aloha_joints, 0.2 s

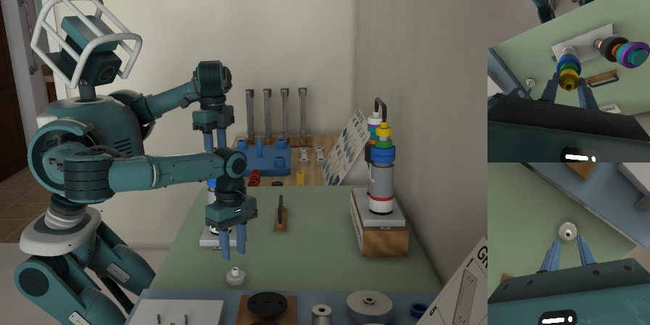R joints 106 60 -110 107 -84 82 91, 438 -289 76, -1 1 -100, -72 -70 0, 33. L joints 109 4 -81 88 -71 100 -126, 376 -61 239, 0 0 -100, 54 84 0, 35. Torso joints 288. Base. Camera 577 -1297 596, -10 95 -29, 99 9 -5
[1.904, 0.075, -1.417, 1.542, -1.241, 1.746, -2.193, 0.32, 1.855, 1.045, -1.922, 1.872, -1.457, 1.431, 1.594, 0.30, 0.288, 0.000, 0.000, 0.000]

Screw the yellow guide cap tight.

[1.854, 0.071, -1.366, 1.551, -1.286, 1.788, -2.698, 0.26, 1.855, 1.045, -1.923, 1.872, -1.457, 1.432, 1.595, 0.30, 0.287, 0.000, 0.000, 0.000]
